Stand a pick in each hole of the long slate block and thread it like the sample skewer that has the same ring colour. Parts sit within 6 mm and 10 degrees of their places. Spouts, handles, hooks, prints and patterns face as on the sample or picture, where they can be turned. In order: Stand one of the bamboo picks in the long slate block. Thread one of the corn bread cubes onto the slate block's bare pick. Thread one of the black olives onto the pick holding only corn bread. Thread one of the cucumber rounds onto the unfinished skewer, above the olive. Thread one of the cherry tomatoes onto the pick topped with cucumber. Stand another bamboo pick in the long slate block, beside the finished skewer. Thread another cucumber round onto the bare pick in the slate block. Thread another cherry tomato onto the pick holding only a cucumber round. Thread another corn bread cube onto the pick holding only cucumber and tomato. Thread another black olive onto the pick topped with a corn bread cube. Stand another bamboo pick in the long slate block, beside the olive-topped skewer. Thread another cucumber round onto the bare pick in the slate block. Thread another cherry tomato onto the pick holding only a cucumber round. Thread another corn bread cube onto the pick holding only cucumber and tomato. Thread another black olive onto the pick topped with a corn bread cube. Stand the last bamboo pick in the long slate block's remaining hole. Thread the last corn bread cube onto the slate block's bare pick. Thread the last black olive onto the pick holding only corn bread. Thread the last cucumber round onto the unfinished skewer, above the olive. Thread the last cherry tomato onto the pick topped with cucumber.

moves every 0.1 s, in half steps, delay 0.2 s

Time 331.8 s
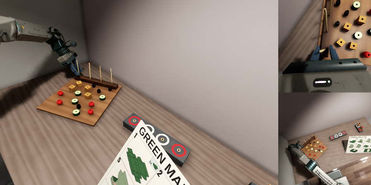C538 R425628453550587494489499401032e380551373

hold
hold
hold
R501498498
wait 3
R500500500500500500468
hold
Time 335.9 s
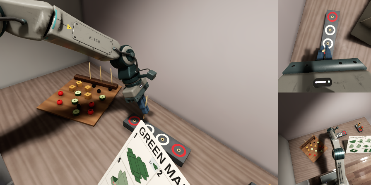C538 R521614360542588479456500410004e430524328

R579508426501510498500
R575510431499508497500
R560510446498508499500
R543512461500508500500
R522512480
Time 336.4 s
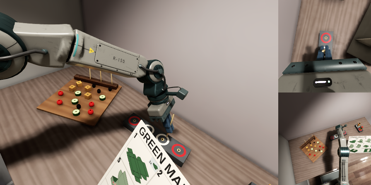C538 R541617341541588476449500414004e441536320

R506508492
R500504500
hold
hold
hold
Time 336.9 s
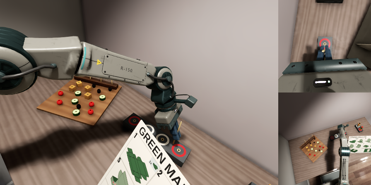C538 R544619339540588475447500415004e443540319

R510500494
R520502488
R524506483
R523510487
R515512492
R506516497
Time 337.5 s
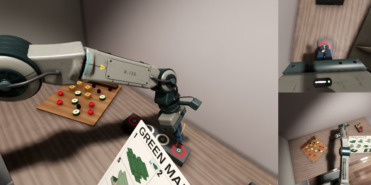C538 R548620336540588475447500415004e446546317

R503516499
R500518500
R500512500
hold
hold
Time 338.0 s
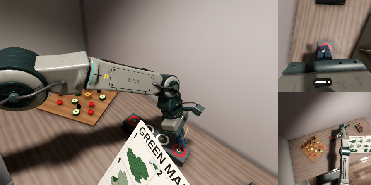C538 R549624335540588475447500415004e447549317

hold
hold
R500514500
R500530500
R500530500
R500518500
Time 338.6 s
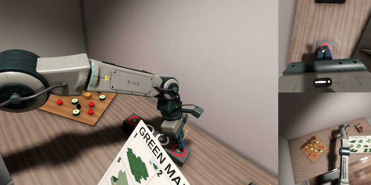C538 R549627335540588475447500415004e447551317

R500506500
hold
hold
R500504500500500500539
R500502500
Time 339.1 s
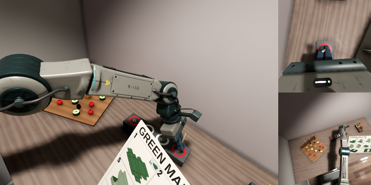C538 R549629335541588475447500415004e447552318

R500498500
R498494499
R498494499
R496490503
R478480516500494500500
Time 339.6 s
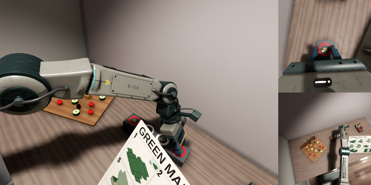C538 R549629335541588475447500415043e447551318

R456472533500488500500
R432472552500484500500
R419480564500480500500
R415486568500476500500
R415490568498476499500
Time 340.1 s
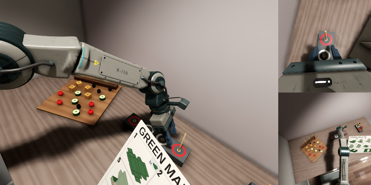C538 R536623346543588480458500409043e439534321

R414492570500478500500
R415494571500478500500
R414494570500476500500
R414494570499476502500
R415494571499476502500
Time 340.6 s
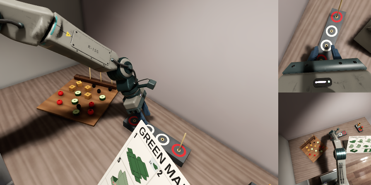C538 R513621365548587490479500402043e426519329

R415496571500478500500
R414498570500478500500
R413498572500476500500
R415498571500476500500
R415498571500478500500
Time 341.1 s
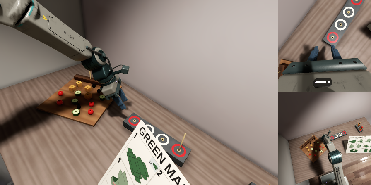C538 R487620387549587502503500400043e413512335

R414498570500478500500
R414498570500476500500
R414500570500476500500
R415500571500476500500
R415500573501476498500
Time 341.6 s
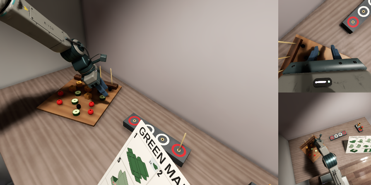C538 R464619406547587512525500403043e403510342

R415502571501478498500
R414504570500478500500
R415504571500476500500
R416504569500476500500
R422506563500476500500e469514524
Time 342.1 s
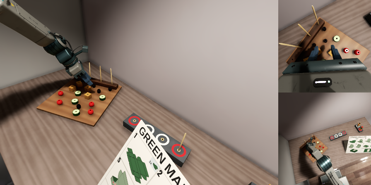C538 R441620426544587522546499411043e394511348

R437510551502476501500
R455512538502478501500
R478510520
R495510506500496500500
R500508500
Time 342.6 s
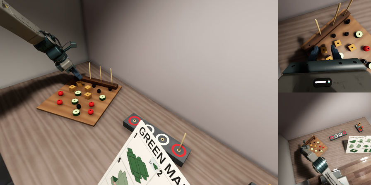C538 R429622436540587530559500420043e389515353

hold
hold
hold
R500518500
R499536502
R497546501
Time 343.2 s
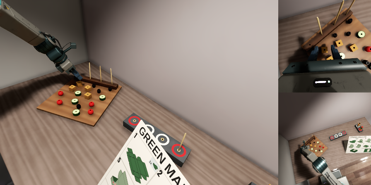C538 R429625436540587530560500420043e389516354

R497542501
R500532500
R500520500
hold
hold
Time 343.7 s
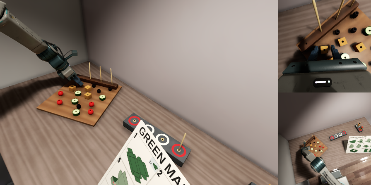C538 R429634437540587530560500420043e388522358

hold
R503500499500500500478
hold
R500500500
hold
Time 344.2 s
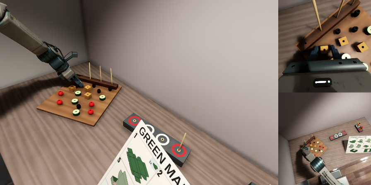C538 R429635437540587530560500420027e388522358

hold
R500502500
hold
hold
hold
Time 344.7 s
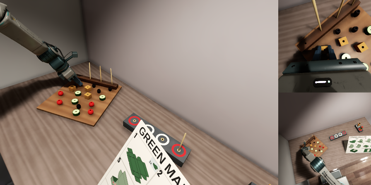C538 R429635437540587530560500420022e388522359

hold
R502480496500502500500
R508458493500504500500
R531444476500512500500
R552446457500520500500
R567452445500524500500
R575460438500526500500
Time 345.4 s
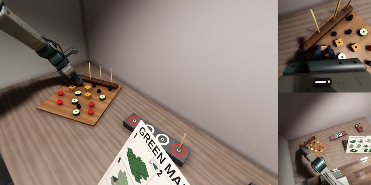C538 R433626433542587527555500416022e390515353

R579466435500526500500
R579470435500524500500
R579472435500524500500
R579474435500526500500
R580476434500526500500
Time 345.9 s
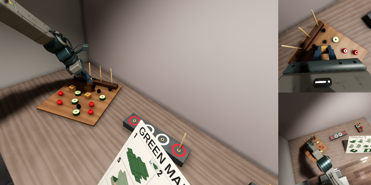C538 R453616416547587517534500406022e397508344

R580478434500524500500
R580478434500524500500
R579480435500524500500
R579482435498524499500
R580482434498526499500
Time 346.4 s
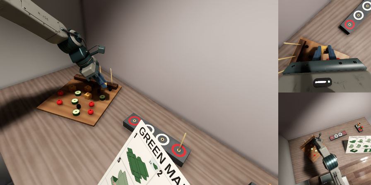C538 R477609396550587505509501400022e404506336

R580482434500526500500
R582482434500524500500
R582484434500524500500
R580486434500526500500
R580486434500524500500
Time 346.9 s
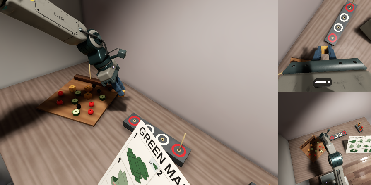C538 R497605380549587494488500401022e414509330

R580484434500524500500
R580486434500524500500
R582488434500524500500
R580490434500526500500
R580490434499526497500
